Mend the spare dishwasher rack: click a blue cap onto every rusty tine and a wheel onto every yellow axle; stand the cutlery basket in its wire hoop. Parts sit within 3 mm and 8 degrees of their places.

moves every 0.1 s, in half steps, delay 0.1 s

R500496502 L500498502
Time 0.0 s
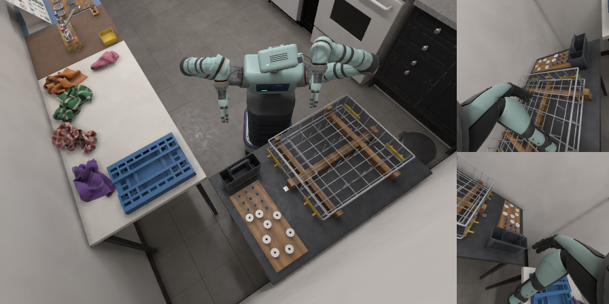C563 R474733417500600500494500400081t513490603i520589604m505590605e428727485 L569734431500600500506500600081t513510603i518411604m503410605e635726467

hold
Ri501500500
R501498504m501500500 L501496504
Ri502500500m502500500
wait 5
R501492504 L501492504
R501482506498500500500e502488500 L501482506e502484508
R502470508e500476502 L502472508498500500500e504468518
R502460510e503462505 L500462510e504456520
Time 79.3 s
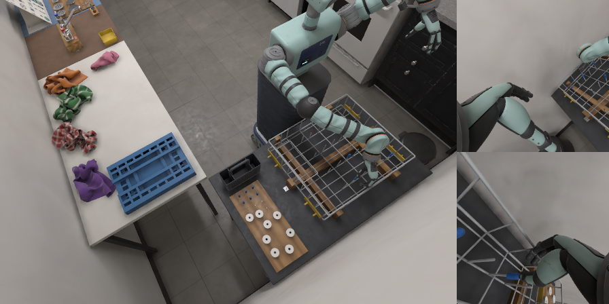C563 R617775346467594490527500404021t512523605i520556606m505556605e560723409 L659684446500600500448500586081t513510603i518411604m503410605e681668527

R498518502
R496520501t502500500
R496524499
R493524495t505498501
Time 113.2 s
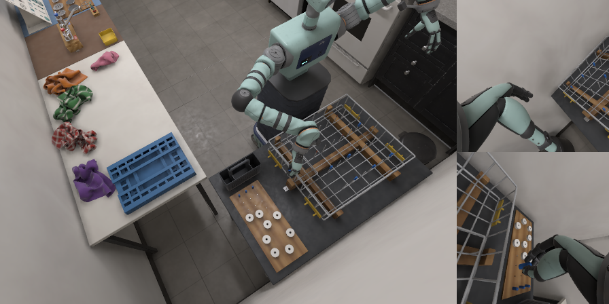C563 R543764357466594504487499401004t513532604i520549605m505547605e494708411 L659684446500600500448500586081t513510603i518411604m503410605e681668527

R597494556502494500500
R593498559500494500500
R590498564500494500500
R589498568
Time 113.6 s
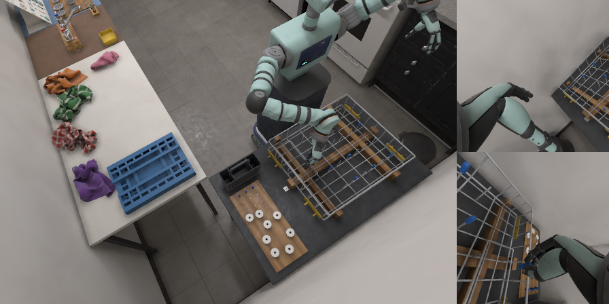C563 R567763371466594502492500400004t513532604i520549605m505547605e513704405 L659684446500600500448500586081t513510603i518411604m503410605e681668527

R587498570502496500500
R585500571502494500500
R585500571500494500500
R583498571500494500500
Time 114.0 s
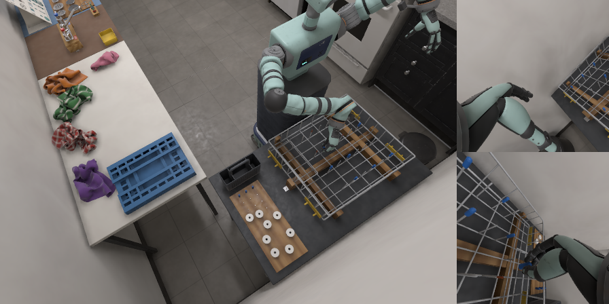C563 R586763386465594501496500400004t513532604i520549605m505547605e533700405 L659684446500600500448500586081t513510603i518411604m503410605e681668527

R583498571500494498500e591494515
R583500569502494498500e589500519
R576508564502494500500e588506523
R564516557
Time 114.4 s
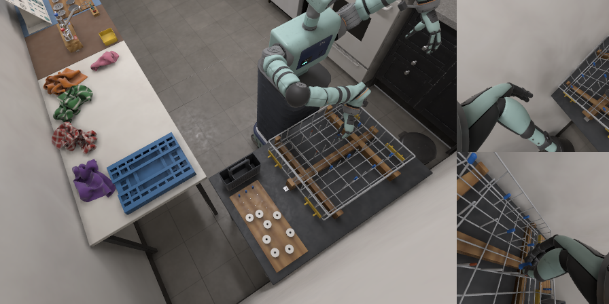C563 R603763399465594500500500400004t513532604i520549605m505547605e548699408 L659684446500600500448500586081t513510603i518411604m503410605e681668527

R540530535
R515536515500498498500
R501526504
hold
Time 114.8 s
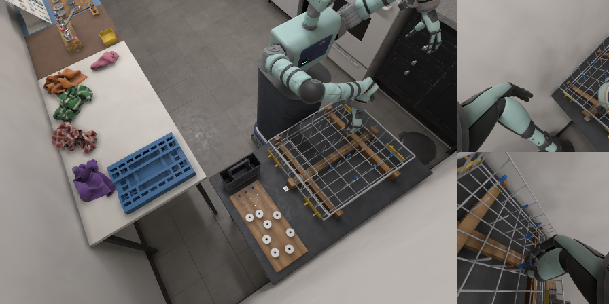C563 R613771407465594499502500400004t513532604i520549605m505547605e560703412 L660684446500600500448500586081t513510603i518411604m503410605e681668527

R496498501
hold
hold
hold
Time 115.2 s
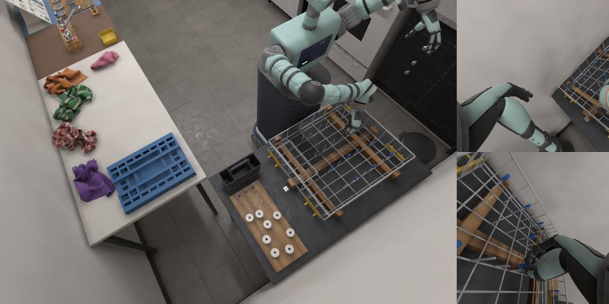C563 R612771407465594499502500400004t513532604i520549605m505547605e560703412 L659684446500600500448500586081t513510603i518411604m503410605e681668527

hold
R494498499
hold
hold
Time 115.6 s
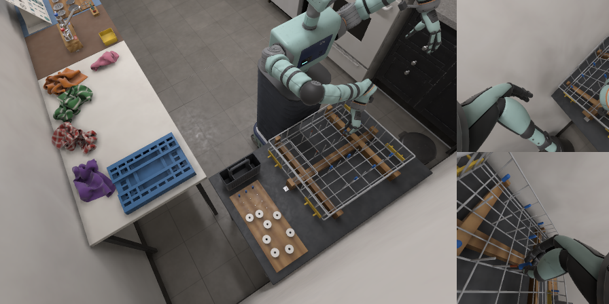C563 R612771407465594499502500400004t513532604i520549605m505547605e560703411 L660684446500600500448500586081t513510603i518411604m503410605e681668527

hold
R502496502
R504498501
R500508500
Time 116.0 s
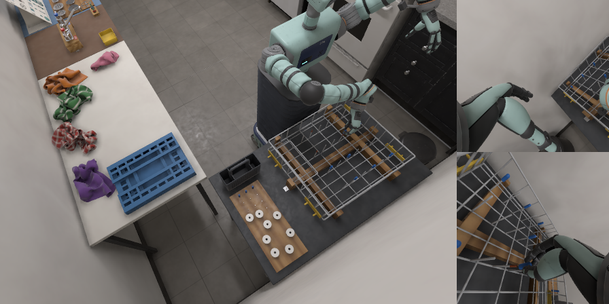C563 R613771407465594499502500400004t513532604i520549605m505547605e560703412 L659684446500600500448500586081t513510603i518411604m503410605e681668527

R498518500
R496522501
R496520503m500499500
R496516503t500501500i500499500m500499500
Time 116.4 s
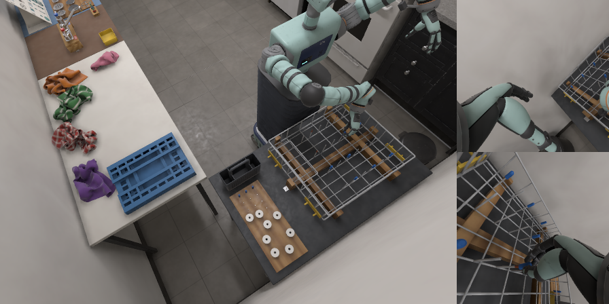C563 R613775407465594499502500400004t513532604i520549605m505547605e560705411 L660684446500600500448500586081t513510603i518411604m503410605e681668527

R496510503t500499500i500501500m500501500
R498506500t500498500i500502500m500501500e499516496
Rt501498500i500503500m500502500
Rt501497500i500503500m500503500
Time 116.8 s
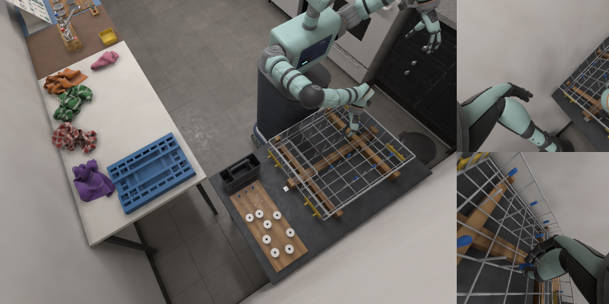C563 R612778407465594499502500400006t512530605i520550605m505548605e561708411 L659684446500600500448500586081t513510603i518411604m503410605e681668527

R498494502t500494500i500506500m500506500
R498482502t500494500i500504500m500506500
R496470501
R497468495t500497500
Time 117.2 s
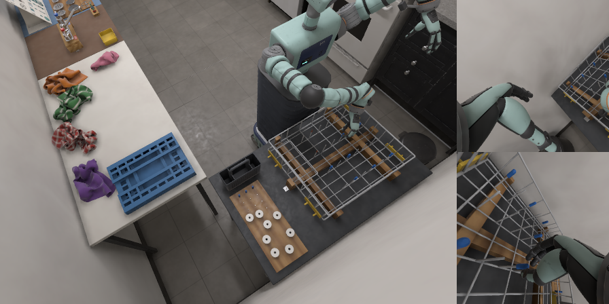C563 R613776407466594499502500400017t513525605i520555605m505554605e561707411 L660684446500600500448500586081t513510603i518411604m503410605e681668527

R497474486
R498484478
R497494476
R497502486
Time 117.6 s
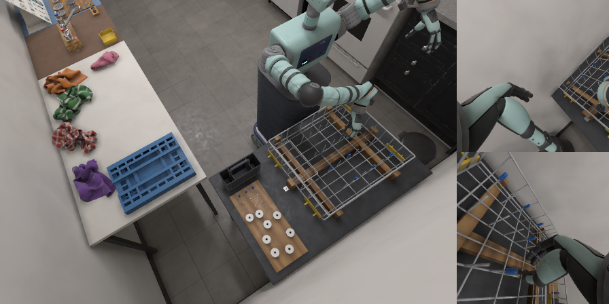C563 R613772402465594499502500400020t513523605i520555605m505555605e558705410 L659684446500600500448500586081t513510603i518411604m503410605e681668527

R497504496
hold
R498498502
hold
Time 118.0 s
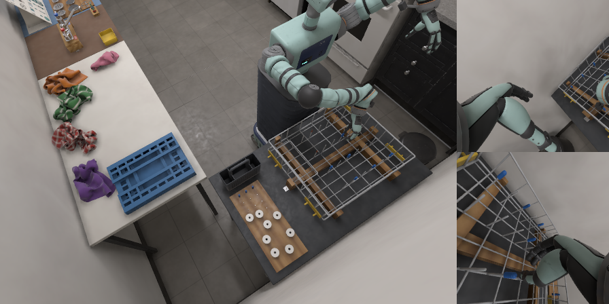C563 R612773402465594499502500400020t513523605i520555605m505555605e558706410 L659684446500600500448500586081t513510603i518411604m503410605e681668527

hold
R498504502
R498512502
R496514503
R496514501
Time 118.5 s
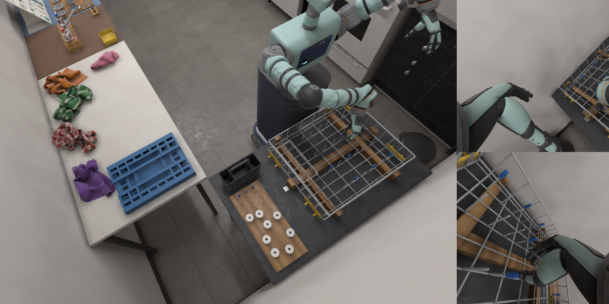C563 R613774402465594499502500400020t513523605i520555605m505555605e559707410 L659684446500600500448500586081t513510603i518411604m503410605e681668527

R496516501
R496520501
R494524499t504499500e501524496
R491524498t506498501e499528494
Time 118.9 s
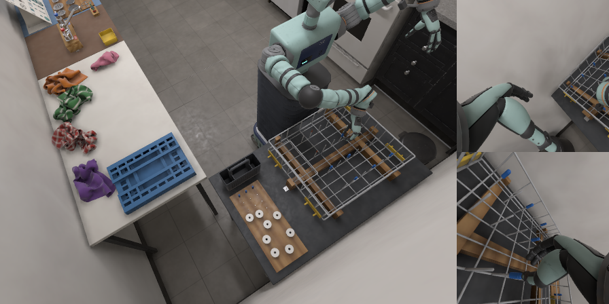C563 R613776403466594499502500400018t509525604i520555605m505555605e559708410 L660684447500600500448500586081t513510603i518411604m503410605e681668527

R489524496t508497502e499520496
Rt509496502
Rt511496503
Rt512496503
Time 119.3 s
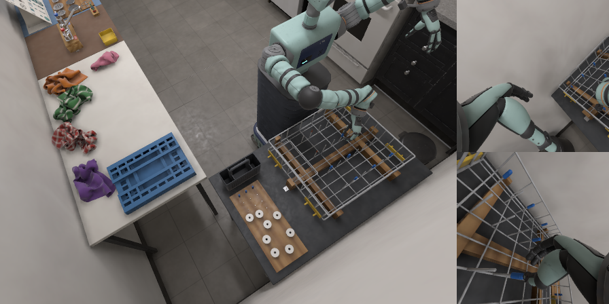C563 R614776403466594500502501400018t507525603i520555605m505555605e559709410 L660684447500600500448500586081t513510603i518411604m503410605e681668527

R489520496t513495503
R489502496t514495502
R485478495t515495502
R471452489498502500500
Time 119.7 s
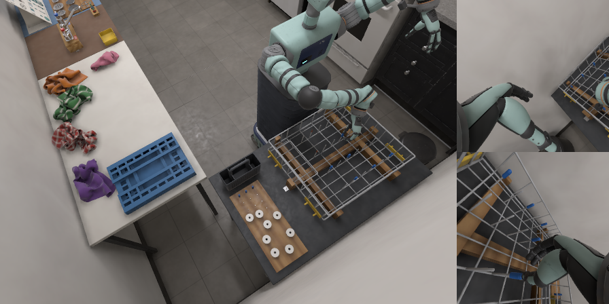C563 R613775402465594500502501400019t511524604i520555605m505555605e559709410 L659684446500600500448500586081t513510603i518411604m503410605e681668526

R454434485498506500500t501499500
R430442477498508500500t493502499
R410460467500512500500t492503499e419480483
R402480460500514500500t494502499
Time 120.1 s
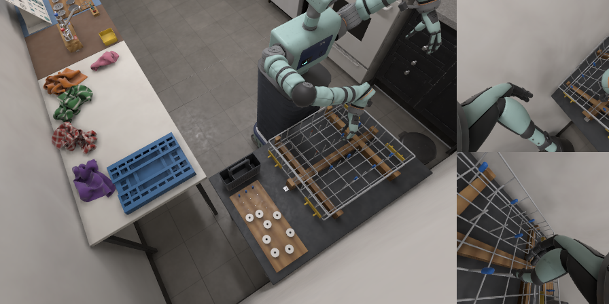C563 R604765398465594500499500400022t519521605i520555605m505555605e549699408 L660684446500600500448500586081t513510603i518411604m503410605e681668527

R402492456500512500500
R401496454500512500500
R402498456500512502500
R402498458500512502500e413512503
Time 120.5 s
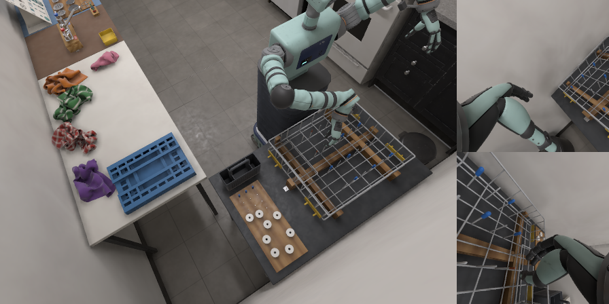C563 R583762389466594504489500401020t513523604i520555605m505555605e528698406 L659684446500600500448500586081t513510603i518411604m503410605e681668527

R402498460500514500500e414518507
R402496460500514500500
R402496458498512502500
R404500460498512502500
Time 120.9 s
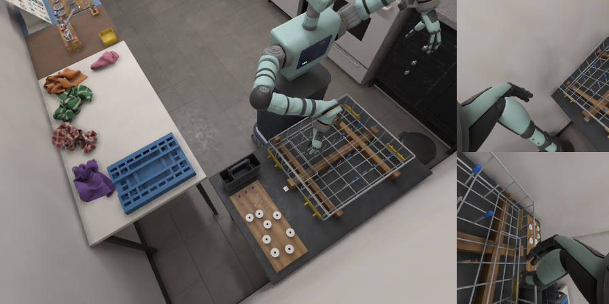C563 R561762379467594508479501402020t513523604i520555605m505555605e508700408 L659684446500600500448500586081t513510603i518411604m503410605e681668527

R404500460500512500500
R404504458500512500500
R406510460498512500500
R409520461498512500500
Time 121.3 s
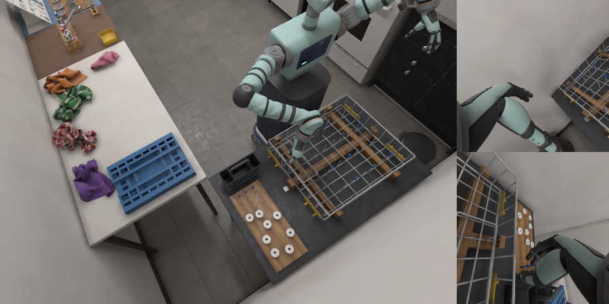C563 R540763370468594511471501404020t513523604i520555605m505555605e493703413 L659684446500600500448500586081t513510603i518411604m503410605e681668527

R409530463500512500500
R413542464498512500500
R418550465498512502500
R422556469500512500500
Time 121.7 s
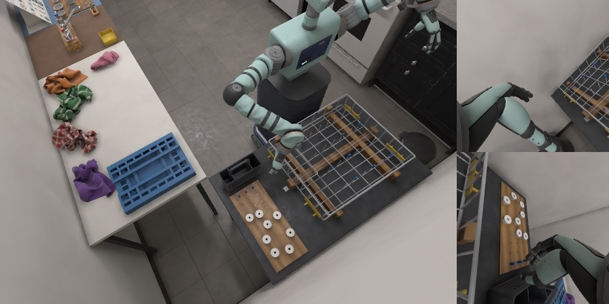C563 R520770361469594513462501408020t513523604i520555605m505555605e484706418 L659684446500600500448500586081t513510603i518411604m503410605e681668527

R427560470498512500500
R438560474498510500500
R453560481498508500500
R474554491
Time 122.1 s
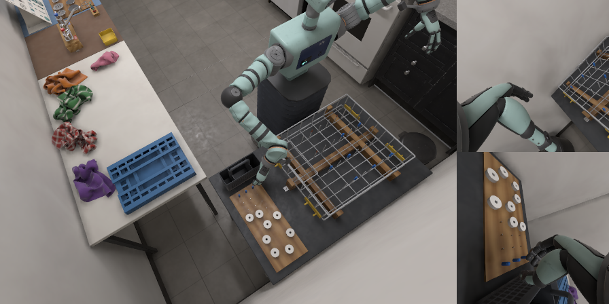C563 R504784354470594517454501411020t513523604i520555605m505555605e482711418 L659684446500600500448500586081t513510603i518411604m503410605e681668527

R491544498
R498524502
R503506504
hold
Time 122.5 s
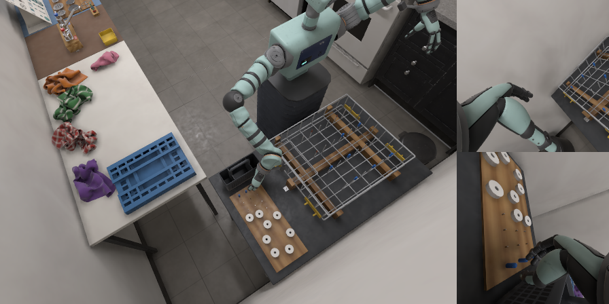C563 R500794352470594517452500412020t513523604i520555605m505555605e483715416 L659684446500600500448500586081t513510603i518411604m503410605e681668527

hold
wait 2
R503496504
hold
hold
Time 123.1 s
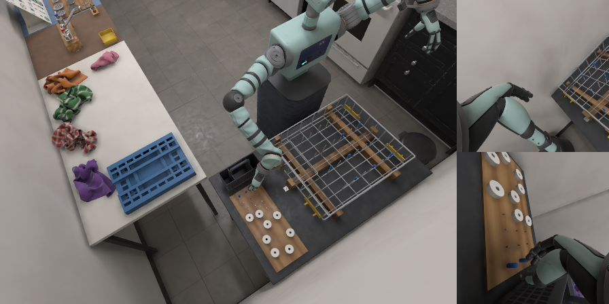C563 R500794352470594516452500412020t513523604i520555605m505555605e483715416 L659684446500600500448500586081t513510603i518411604m503410605e681668527

hold
R502504502
R502512502
R500518502
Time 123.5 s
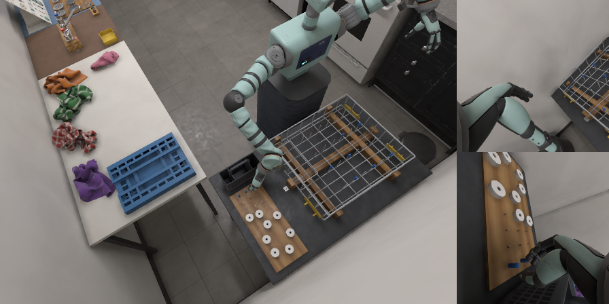C563 R501795352470594516452500412020t513523604i520555605m505555605e484715416 L659684446500600500448500586081t513510603i518411604m503410605e681668527

R500520502
R500520502
R500518502t500502500i500498500m500498500
R500512502t500504500i500496500m500495500
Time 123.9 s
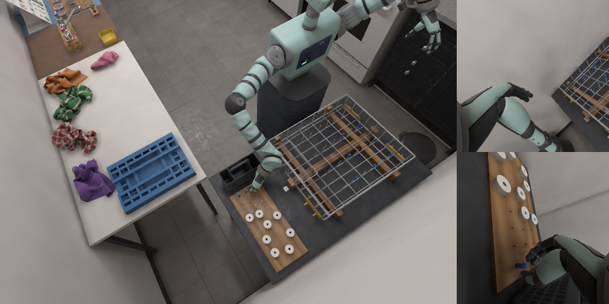C563 R500801352470594516452500412020t513523604i520555605m505555605e485718415 L659684446500600500448500586081t513510603i518411604m503410605e681668527

R500504502i500496500
Rt499504500i500495500m500495500
Rt499504500i500495500m500495500
R501496504t500504500
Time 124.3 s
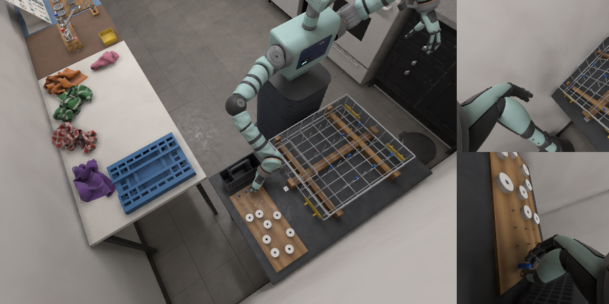C563 R500802352470594516452500412011t513527604i520550605m505550605e485719414 L659684446500600500448500586081t513510603i518411604m503410605e681668527

Rt500504500i500497500
R500496502500502500500t500502499
Rt500503499i499498499m500498499
Rt500504499i499497499m500497499
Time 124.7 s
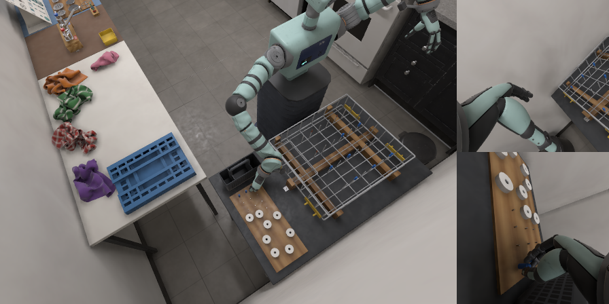C563 R500802352470594517451500413005t513530604i520547605m505547605e485719414 L659684446500600500448500586081t513510603i518411604m503410605e681668527

R501494504
R501474504
R505452505
R520434510500498500500e495468507 Le499500496
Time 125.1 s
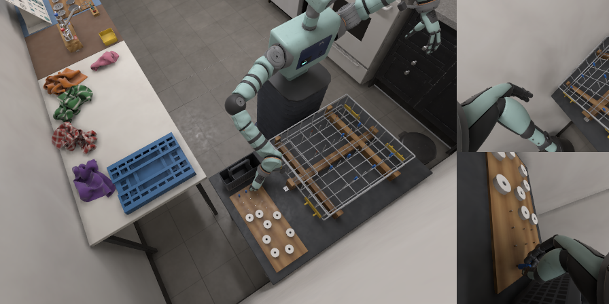C563 R501797352470594517451500413004t513530604i520547605m505546605e484717415 L659684446500600500448500586081t513510603i518411604m503410605e681668527

R536426519500496500500
R558428527500494500500
R572434535500492500500
R579438537500492500500
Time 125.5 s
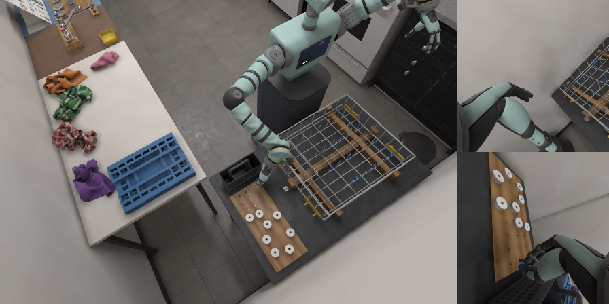C563 R510784356470594515455500411004t513530604i520546605m505546605e484711417 L659684446500600500448500586081t513510603i518411604m503410605e681668527

R579438537502492500500
R581438537502492500500
R581440537500492500500
R581440537500492502500
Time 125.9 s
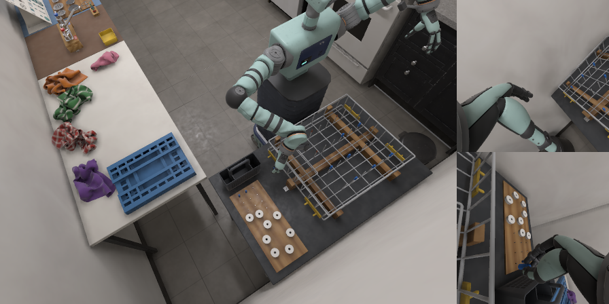C563 R527771364469594513461500408004t513530604i520546605m505546605e487707416 L659684446500600500448500586081t513510603i518411604m503410605e681668527

R581444539502492502500
R585454540502492500500e557474478
R590466541500492500500
R592480543500492500500
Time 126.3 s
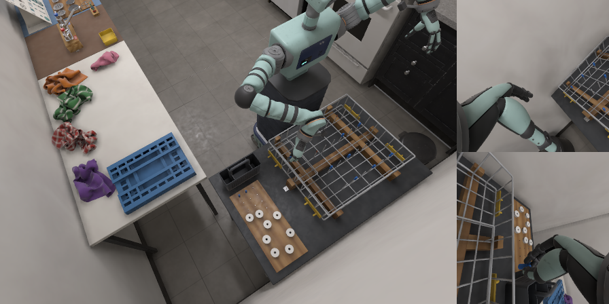C563 R546761372468594511467500406004t513530604i520546605m505546605e496702412 L659684446500600500448500586081t513510603i518411604m503410605e681668527

R594494544500492500500
R594506544500492500500
R590516543502492498500
R579524539502492498500
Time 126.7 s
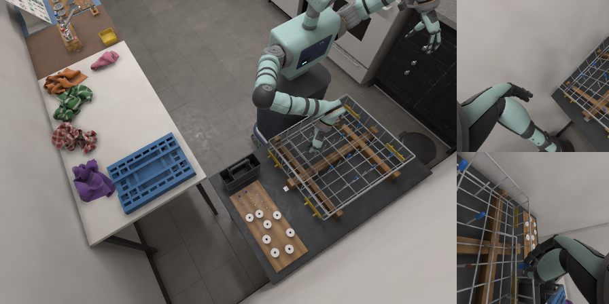C563 R566761381467594509473499404004t513530604i520546605m505546605e513698407 L659684446500600500448500586081t513510603i518411604m503410605e681668527

R565532532500494500500
R538538519
R514538509
R501524504
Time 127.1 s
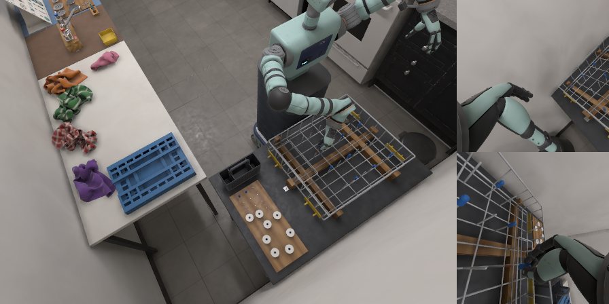C563 R578769386466594508476500403004t513530604i520546605m505546605e528700405 L660684446500600500448500586081t513510603i518411604m503410605e681668527

hold
hold
hold
hold
hold
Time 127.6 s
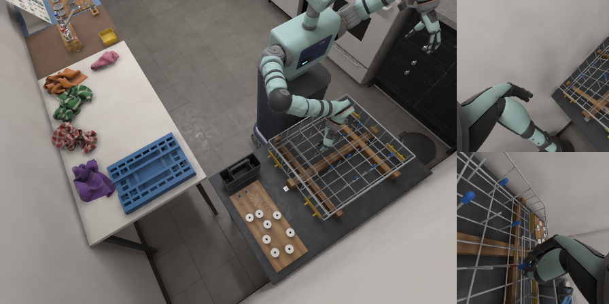C563 R578771386466594508476500403004t513530604i520546605m505546605e529702404 L659684446500600500448500586081t513510603i518411604m503410605e681668527

R498498500
hold
Ri500499500
hold
hold
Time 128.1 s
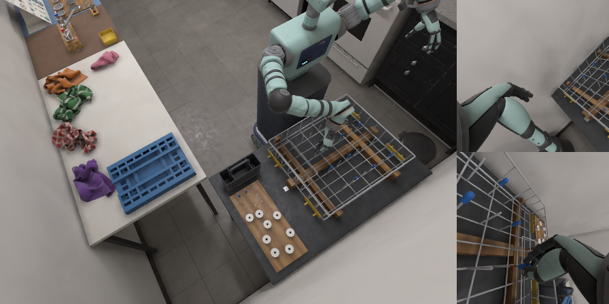C563 R578771386466594508476500403004t513530604i520547605m505546605e529702404 L659684446500600500448500586081t513510603i518411604m503410605e681668527

R498500502
R500502502
R500508502
R498514502
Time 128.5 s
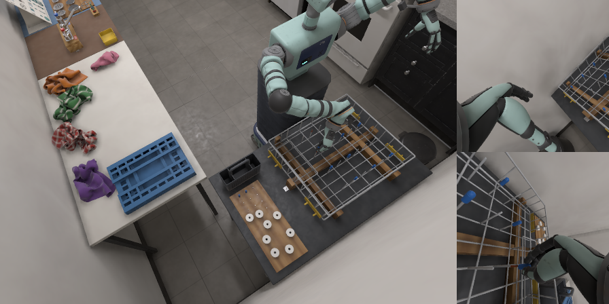C563 R579772386466594508476500403004t513530604i520547606m505546605e529703404 L659684446500600500448500586081t513510603i518411604m503410605e681668527

R498518500
R498518500t500502499m500499499
R498516502t500501500i500499500m500499500e501520496
R498510502t500499500i500501500m500501500
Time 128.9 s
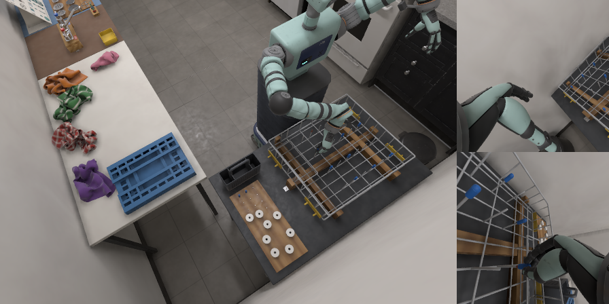C563 R578776386466594508476500403004t513530604i520547606m505546605e530705404 L659684446500600500448500586081t513510603i518411604m503410605e681668527

R498504502t500499500i500502500m500501500
R498502502t500498500i500503500m500502500
Rt500497500i500503500m500503500
R498494502t500494500i500507500m500507500
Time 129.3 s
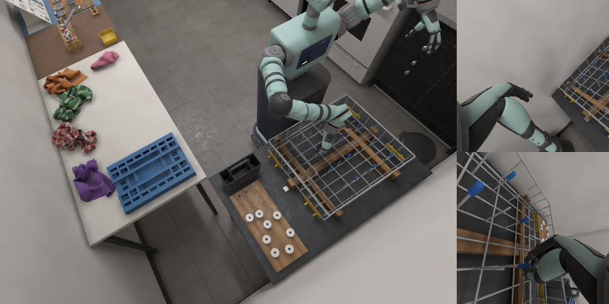C563 R578778386466594508476500403008t513528604i520549606m505548605e530707403 L659684446500600500448500586081t513510603i518411604m503410605e681668527

R498482502m500507500
R498472500
R497470495
R493474487
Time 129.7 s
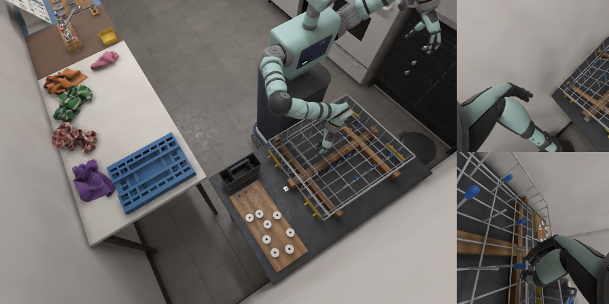C563 R578774386466594508476500403019t513523604i520555606m505555605e529705404 L659684446500600500448500586081t513510603i518411604m503410605e681668527

R492484481
R492494479
R495500487
R500504498
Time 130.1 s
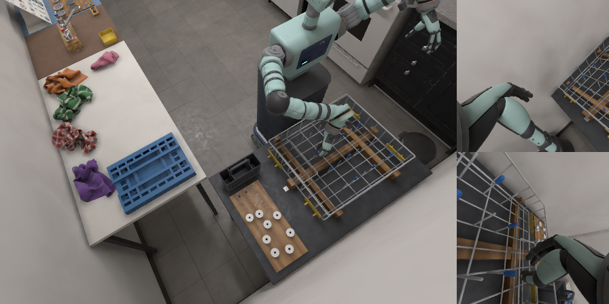C563 R577772382466594508476500403020t513523604i520555606m505555605e527705404 L659684446500600500448500586081t513510603i518411604m503410605e681668527

hold
hold
R498496502
hold
R498498502
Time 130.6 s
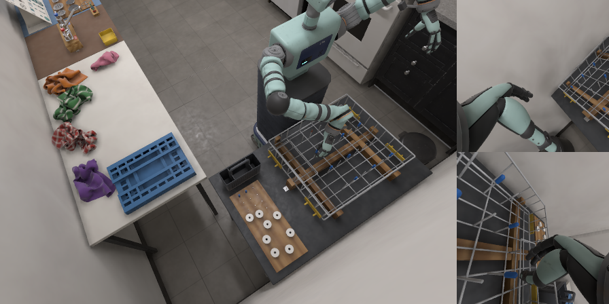C563 R577773382466594508476500403020t513523604i520555606m505555605e527705404 L659684446500600500448500586081t513510603i518411604m503410605e681668527

R498504500
R500510500
R500512502
R498514502
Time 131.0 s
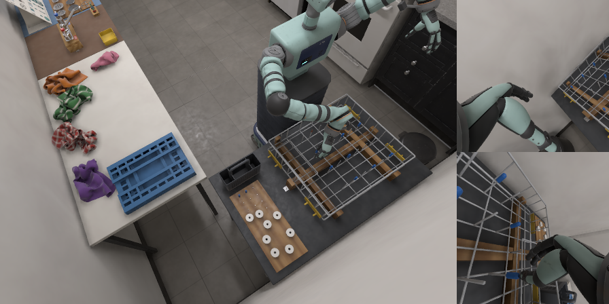C563 R577775381466594508476500403020t512523604i520555606m505555605e527706403 L659684446500600500448500586081t513510603i518411604m503410605e681668527

R498516502
R496520503
R494522501t504498501
R492524500
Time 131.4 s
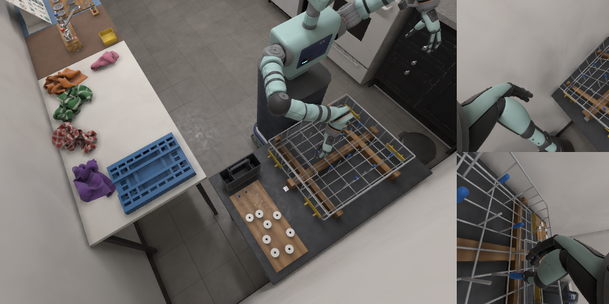C563 R578776382467594508476500403017t508526603i520555606m505555605e528707403 L660684447500600500448500586081t513510603i518411604m503410605e681668527

R489524498t507496502
Rt509495503
Rt511495503
Rt512494503
R487520498t513494503
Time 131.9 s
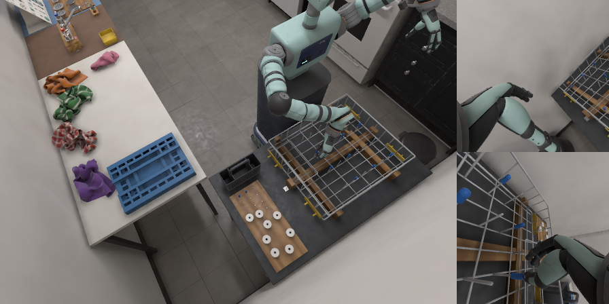C563 R579776382467594509476500403017t507526603i520555606m505555605e528708403 L660684447500600500448500586081t513510603i518411604m503410605e681668527

R485502499t515493503
R484480499t515493502
R467458490498502498500t512494501e464482503
R447442482498504498500t502499500
